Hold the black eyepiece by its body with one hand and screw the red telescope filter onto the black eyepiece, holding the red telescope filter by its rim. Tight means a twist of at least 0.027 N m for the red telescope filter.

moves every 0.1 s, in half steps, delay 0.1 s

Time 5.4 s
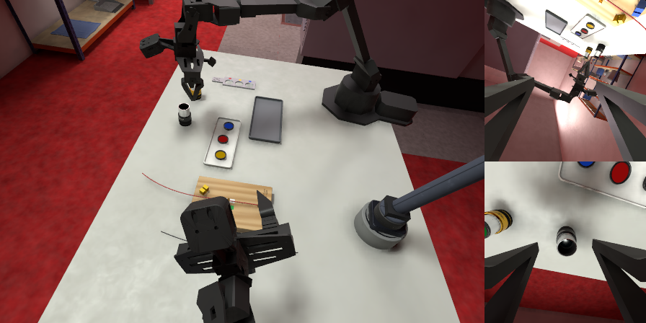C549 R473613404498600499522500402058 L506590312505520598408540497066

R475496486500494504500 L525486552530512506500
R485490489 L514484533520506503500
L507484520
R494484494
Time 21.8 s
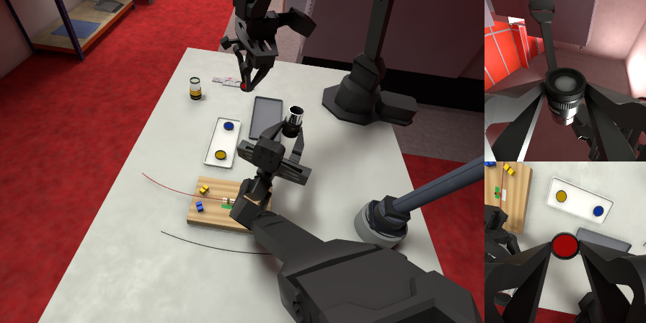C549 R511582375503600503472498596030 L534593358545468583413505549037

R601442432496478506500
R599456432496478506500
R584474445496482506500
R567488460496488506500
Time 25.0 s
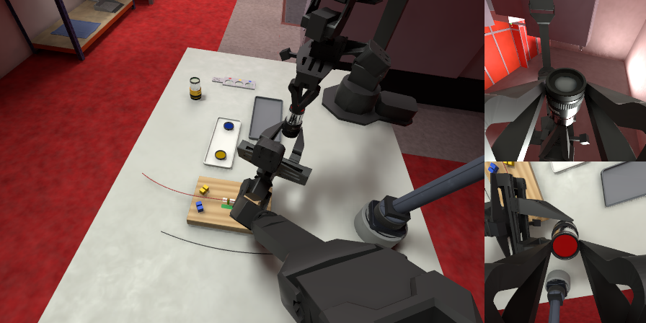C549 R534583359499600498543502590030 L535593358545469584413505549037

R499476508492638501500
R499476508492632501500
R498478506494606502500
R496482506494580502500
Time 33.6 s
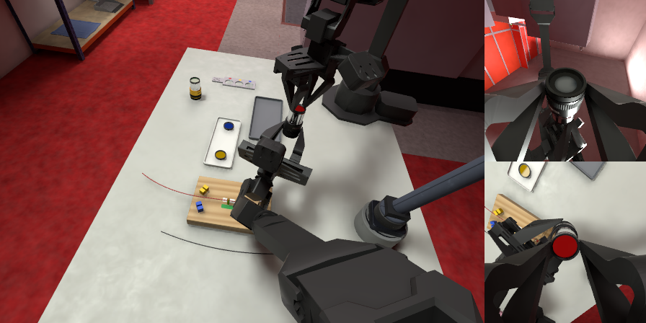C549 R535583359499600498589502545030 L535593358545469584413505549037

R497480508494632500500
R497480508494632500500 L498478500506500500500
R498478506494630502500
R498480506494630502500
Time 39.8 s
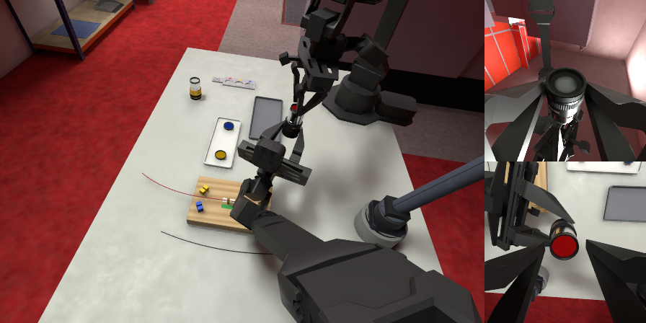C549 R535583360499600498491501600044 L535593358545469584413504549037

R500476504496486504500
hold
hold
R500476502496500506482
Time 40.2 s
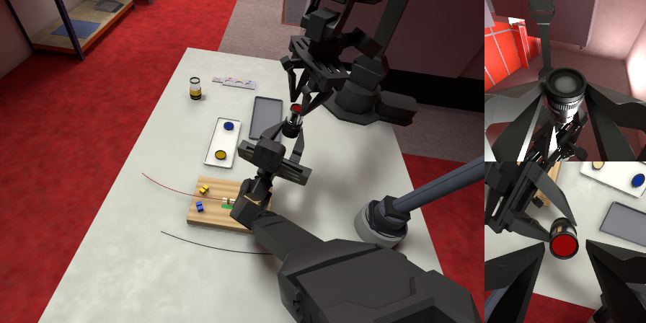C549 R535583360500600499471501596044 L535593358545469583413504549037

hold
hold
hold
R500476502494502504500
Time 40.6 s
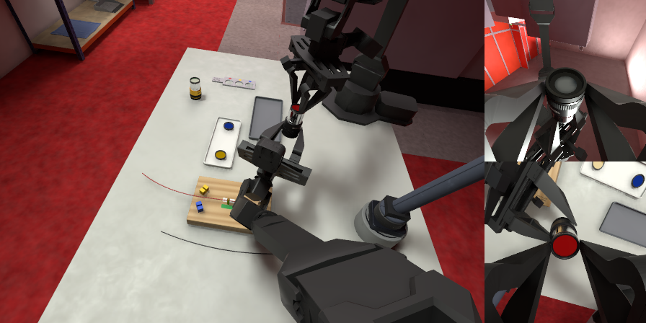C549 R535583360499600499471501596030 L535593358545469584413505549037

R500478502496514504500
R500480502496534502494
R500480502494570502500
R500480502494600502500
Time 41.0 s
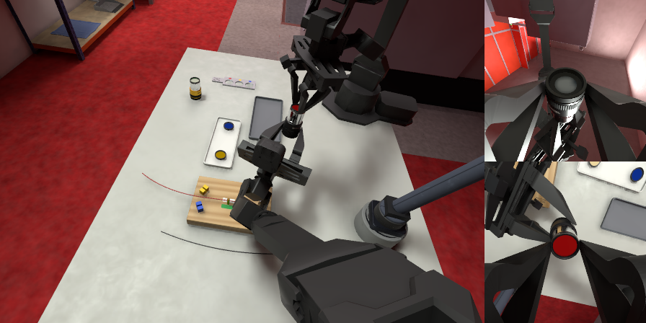C549 R535583360500600499482501598030 L535593358545469583413504549037

R500480502494622502500
R500480504494628502500
R500480504494630502500
R500480506494628500500
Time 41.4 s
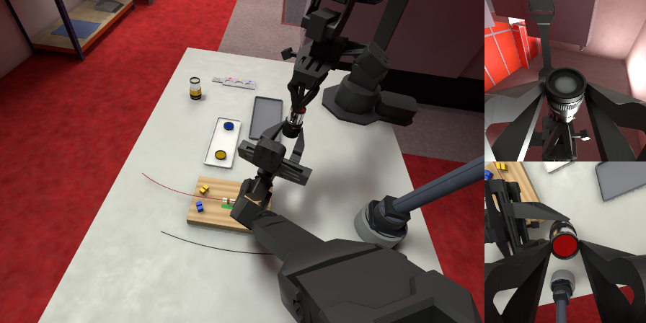C549 R535583359500600498551502586030 L535593358545469583413504549037

R500478506496628500500
R500478506496630500500
R500478506496632500500
R500478506494630502500
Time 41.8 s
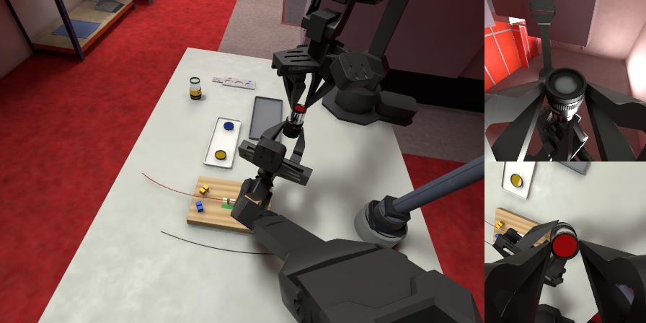C549 R535583359500600498597501526030 L535593358545469583413505549037

R498480506494630502500
R498480504494630502500
R498478504494630502500
R500478504494630502500
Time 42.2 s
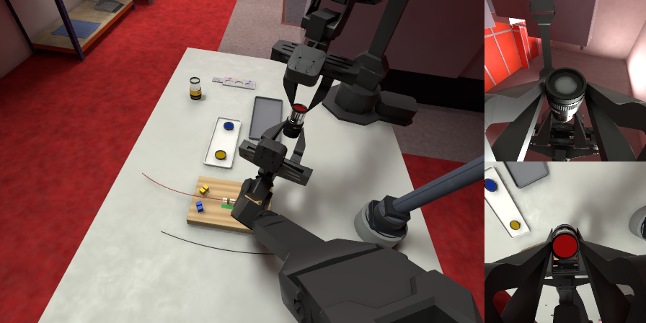C549 R535583360500600498587499451030 L535593358546469583413504549037

R500478504494630502500
R500478504496630502500
R500478504496628502500
R500478502496628502500
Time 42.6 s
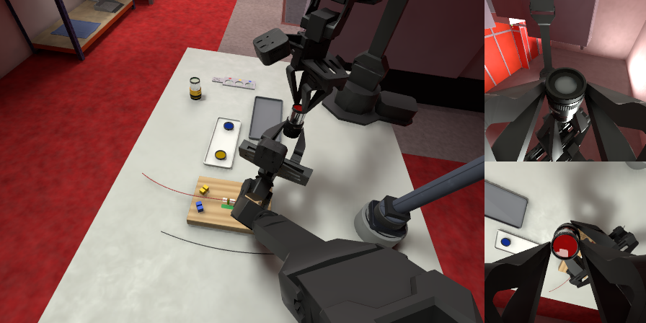C549 R535583360500600498527499404030 L535593358546469583413504549037

R502478502496630502500
R502478502496630502500
R502478502494628502500
R502478502494628502500
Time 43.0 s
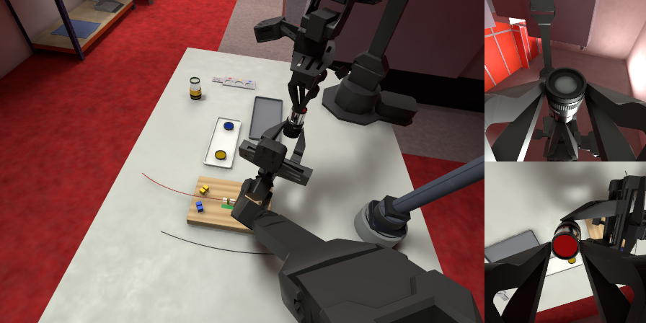C549 R535583360499600499451499413030 L535593358546469583413504549037

R502478500494630502500
R502478500494630502500
R502478500494628502500
R502478498494628502500
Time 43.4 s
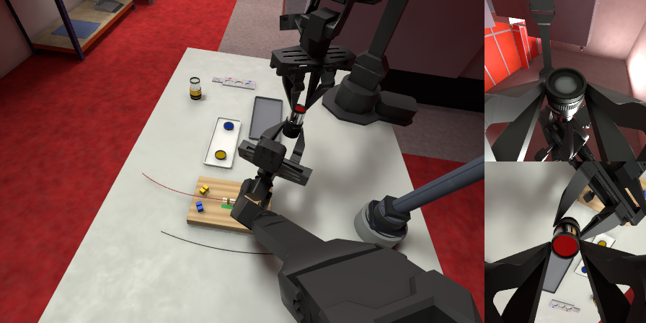C549 R535583360499600499404499472030 L535593358545469583413504549037

R502478498494628502500
R502478500494622502500
R502478500494586502500
hold
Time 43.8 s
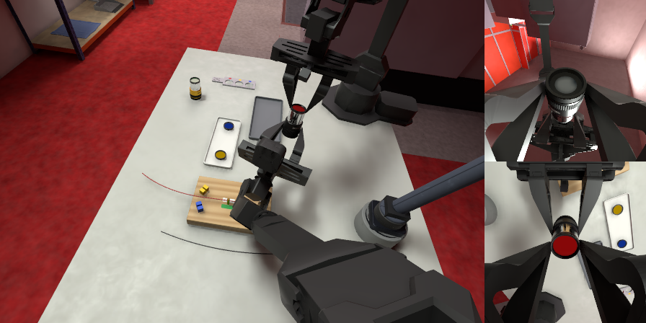C549 R535583360499600499411500545030 L535593358545469583413504549037

R500478500496514504500
hold
R500478500496502504518
hold
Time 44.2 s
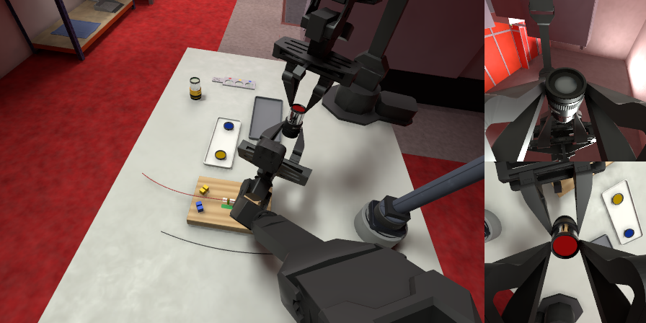C549 R535583360500600499416500555030 L535593358545469583413504549037

hold
hold
R500478500496498504500
R502470500494486506500
R502462500493464508500
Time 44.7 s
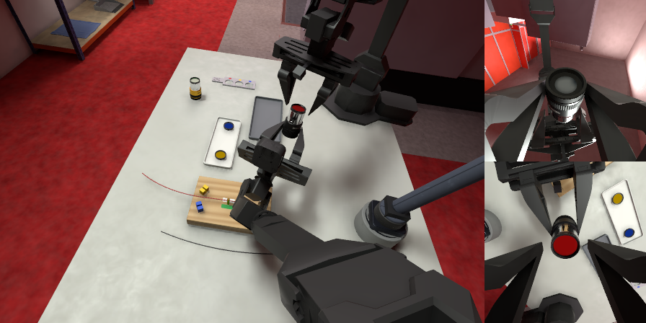C549 R535583360500600499416500555048 L535593358545469583413504549037

R502460498493426510500
R502460500493394510500
R502464500495372512500
R502466500495370510500
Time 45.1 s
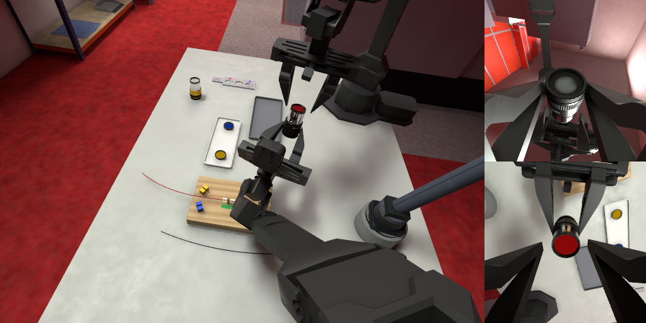C549 R535583360499600499402500521048 L535593358545469583413504549037

R502474500495394508500
R502480498498420506500
R502480498498424506500
R502482498497410508500
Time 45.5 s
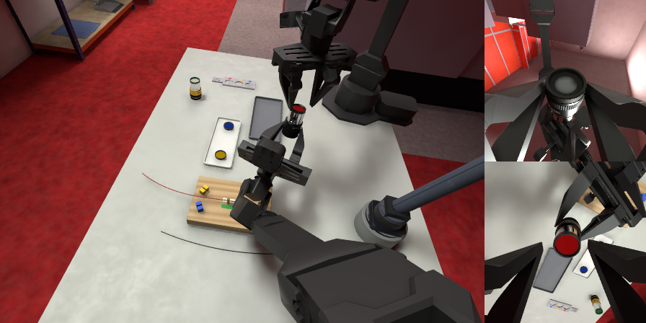C549 R535582360499600498410498456048 L535593358545469583413504549037

R500482498497396508500
R500482498497390508500
R500482500497388508500
R500482500497388508500
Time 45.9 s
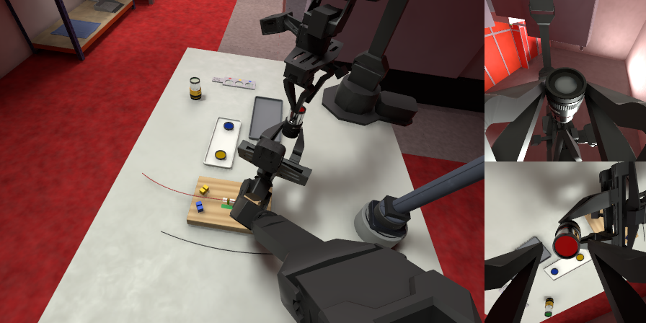C549 R535582360499600498448498415048 L535593358545469583413504549037

R502482500497390508500
R502480500498396506500
R502480500498428506500
R502480500498462504500
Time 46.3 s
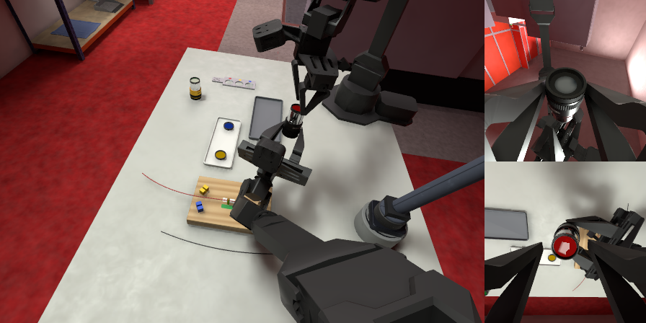C549 R535582360498600498512498401048 L535593358545469583413504549037

R502480500496488504500
hold
hold
R498484500496498506500
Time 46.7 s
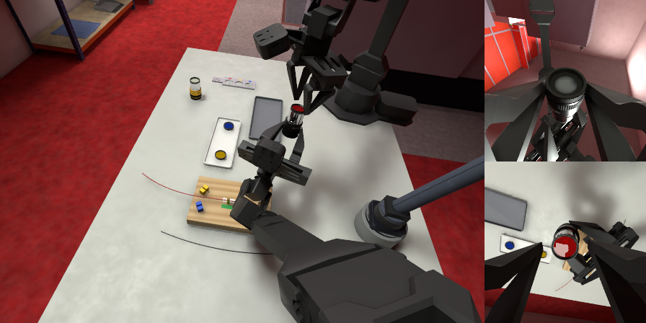C549 R535582360499600498528498404048 L535593358545469583413504549037

R494488500495492508500
R494488500497456508500
R496486502499420508500
R498486502499424508500
R500486500498456506500
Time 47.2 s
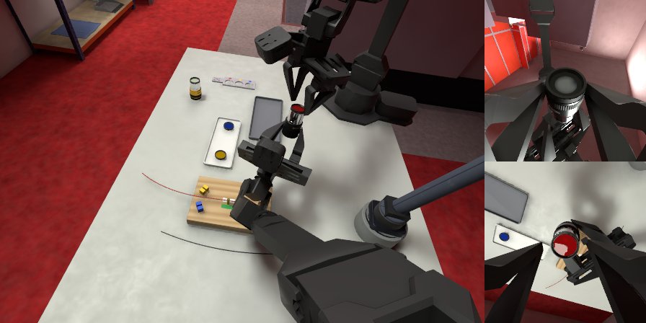C549 R534583360497600498547499412048 L535593358545469583413504549037

R500484500
hold
R500482500496498504495
hold
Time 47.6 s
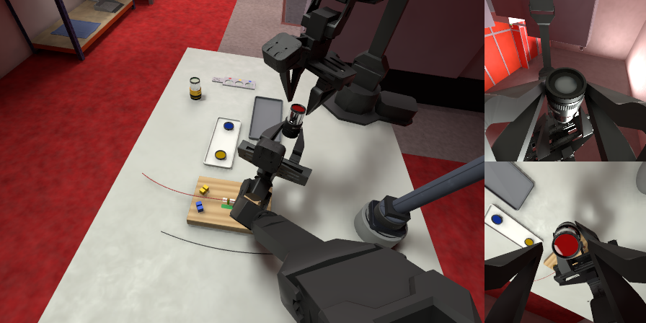C549 R534583360497600498563500422048 L535593358545469583413504549037

hold
R500482500496500504495
hold
R500482500496500504495
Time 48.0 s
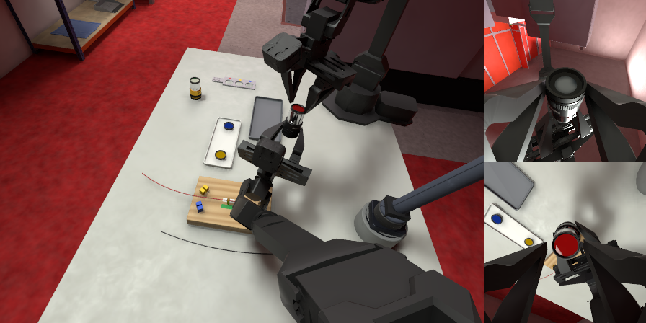C549 R534583360497600498563500423038 L535593358545469583413504549037

hold
R500482500496500504495
hold
R500482502496500504495
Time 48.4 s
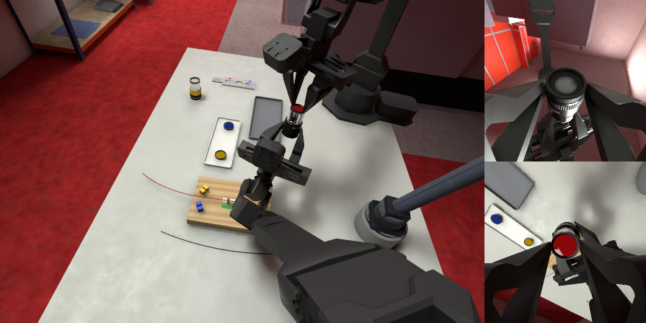C549 R534583360497600498564500423030 L535593358545469583413505549037

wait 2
R500482502496502504500
R500482500496514504500
R498480500494534504500
R498480500492568501500
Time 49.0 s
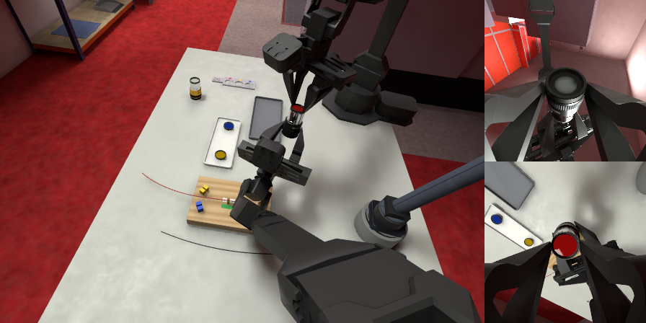C549 R534583360497600498562500422030 L535593358545469583413505549037

R498480500492598501500
R498480500490618501500
R498480500490624499500
R500480500490624499500
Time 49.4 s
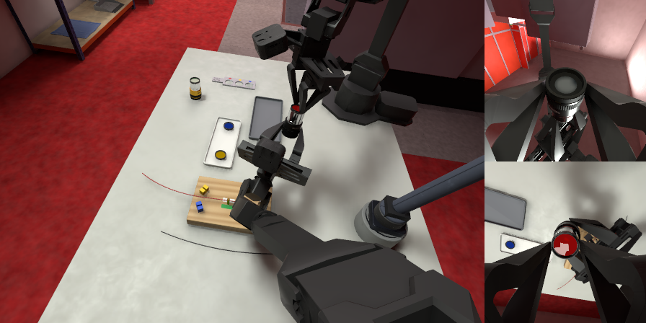C549 R534583360497600498516498401030 L535593358545469583413504549037

R500480500490626499500
R502480498490626499500
R502480498490626499500
R502480498492626499500
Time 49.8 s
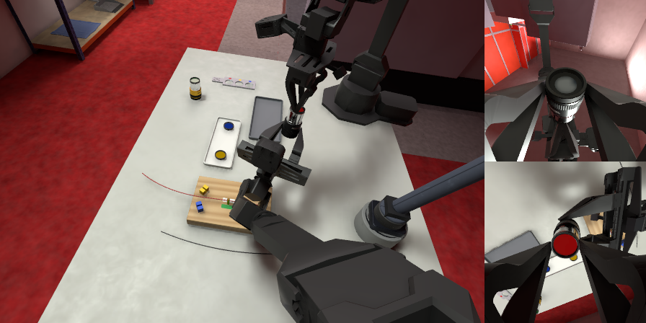C549 R534583360497600498444497417030 L534593358545469584413504549037

R502480498492618499500
R502480500492584501500
R498480502
hold
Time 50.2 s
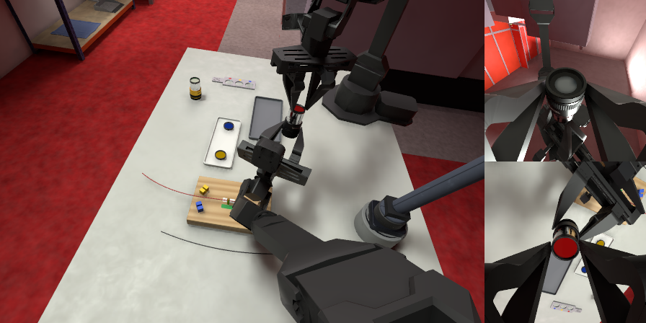C549 R535583359497600498404497471030 L535593358545468584413505549037

hold
R496480504496504504514
hold
hold
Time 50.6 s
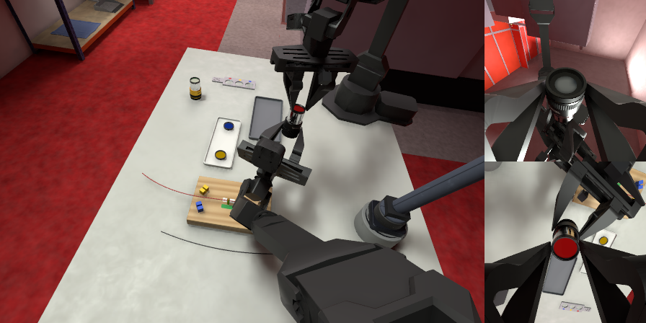C549 R535583359497600498403497476033 L535593358545468584413505549037

hold
R498480504498494506500
R496482506500482506500
R496484506502456506500
